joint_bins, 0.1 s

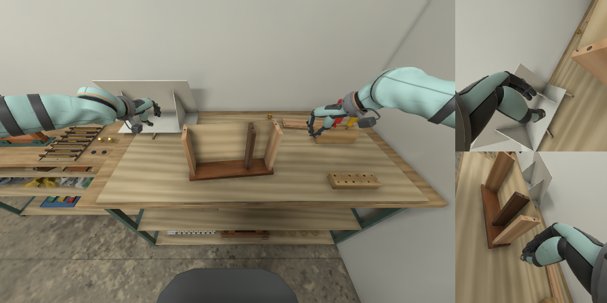R joints 77 85 -66 103 122 -61 6, 507 -277 254, 0 0 -100, 72 70 0, 0, tips 13 33 105, 17 43 105, 3 45 106. L joints 93 80 -93 108 58 -38 65, 590 261 251, 37 3 -93, -87 35 -33, 30, tips 13 -18 104, 18 -60 106, 4 -60 106. Torso joints 291. Base. Head 0 42. Camera 117 0 580, 69 0 -73, 0 -100 0

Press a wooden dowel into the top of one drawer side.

136 119 129 127 129 121 136 0 128 128 128 128 128 128 128 128 128 128 128 128 128 128 128 128 93 128 128 128 128 128 128 128 128 128 128 128 128 128 128 128
